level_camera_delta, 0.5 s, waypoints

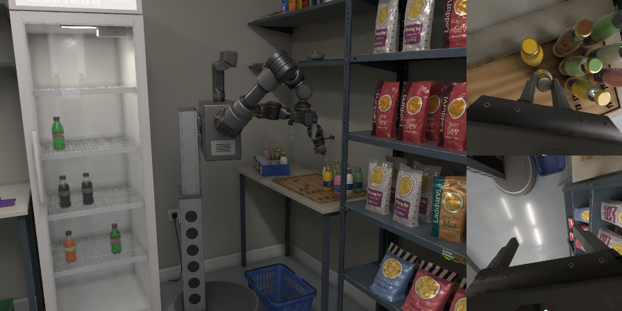R 311 296 1872, -1 100 0, 91 1 42, 110. L 563 548 2464, 37 93 -6, -15 0 -99, 29. Base. Camera 1499, 0 20 98, 100 2 0

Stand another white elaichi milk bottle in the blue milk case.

R500500500 L483445509500498500490 B500500500
